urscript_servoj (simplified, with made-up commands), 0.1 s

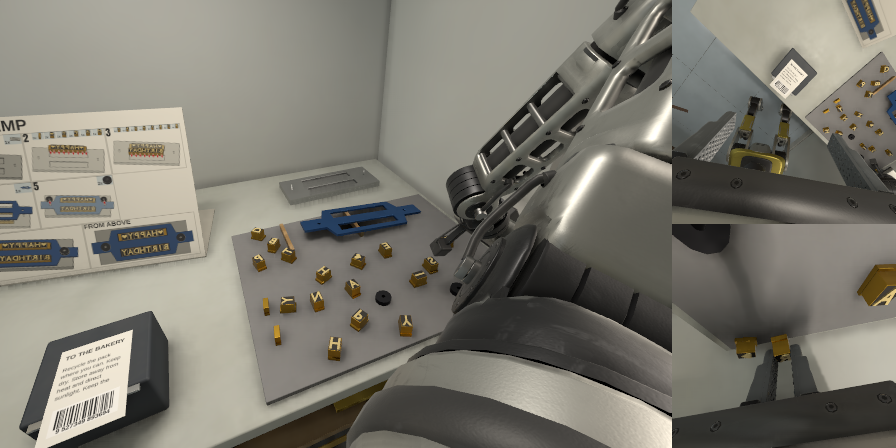R joints 14 132 -72 128 -118 56 150, 83 -605 909, -32 -56 -77, 87 -50 0, 17. L joints 150 -12 -130 44 -16 106 -135, 402 -42 1276, 0 0 -100, 0 -100 0, 110. Torso joints 388. Base. Head -55 35. Camera 91 -72 1278, 47 -67 -58, -82 -58 0
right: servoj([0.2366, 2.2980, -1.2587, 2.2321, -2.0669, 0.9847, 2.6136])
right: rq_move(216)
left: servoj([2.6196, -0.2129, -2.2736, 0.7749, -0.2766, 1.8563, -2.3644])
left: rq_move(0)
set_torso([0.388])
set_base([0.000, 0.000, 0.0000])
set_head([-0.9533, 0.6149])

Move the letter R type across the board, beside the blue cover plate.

right: servoj([0.2359, 2.3281, -1.1906, 2.2494, -1.9968, 1.0212, 2.5769])
right: rq_move(234)
left: servoj([2.6186, -0.2141, -2.2737, 0.7704, -0.2767, 1.8591, -2.3650])
set_base([0.000, 0.000, 0.0002])
